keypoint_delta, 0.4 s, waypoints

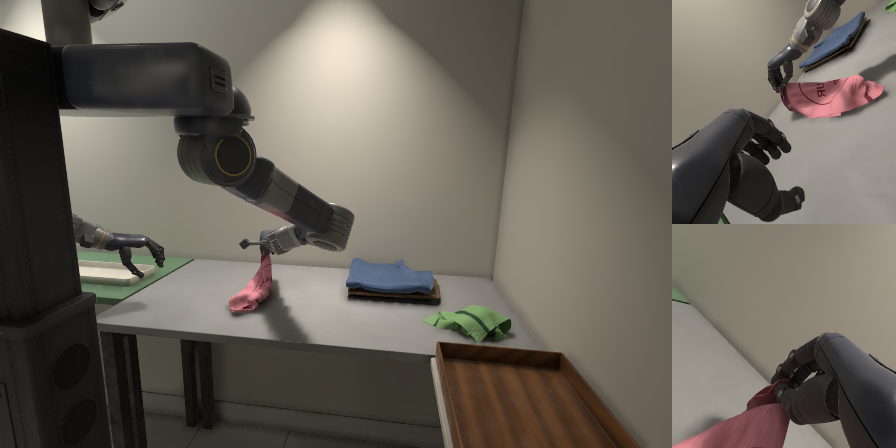R -238 376 1253, -20 81 55, -27 -59 76, 0, tips 16 50 120, 23 59 126, 4 56 124, -12 52 122, -27 55 109. L -530 357 1030, 32 91 24, -73 40 -55, 41, tips 15 -19 124, 21 -75 126, 4 -75 125, -13 -75 122, -28 -77 110. Base. Camera 1259, 0 21 98, 100 -2 0

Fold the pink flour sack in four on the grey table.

R504516512t503523486i497479491m500493497r500501500l500500500 L500500500503497504497501498t500500500i500501500m500501500r500501500l500500500 B501500500
